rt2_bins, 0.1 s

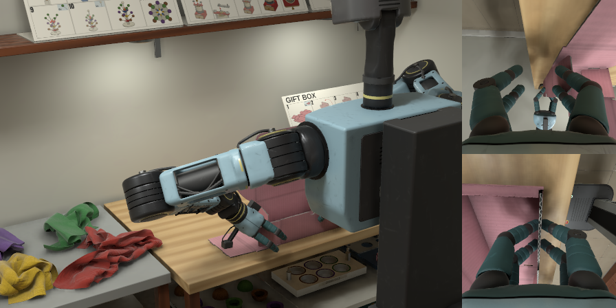R 390 -131 52, 5 0 -100, -100 -2 -5, 0, tips 18 -4 130, 19 8 130, -19 7 130, -19 -5 130. L 357 70 50, 2 -72 -69, 100 2 0, 48, tips 18 32 131, 19 -32 131, -19 -33 131, -19 31 131. Base. Camera -972 952 827, 82 -47 -32, -51 -86 -3

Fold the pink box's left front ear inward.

0 128 128 128 128 128 128 255 128 128 128 128 128 128 128 128 128 128 128 128 133 122 127 118 128 128 145 128 128 128 128 128 128 128 128 128 128 128 128 128 128 128
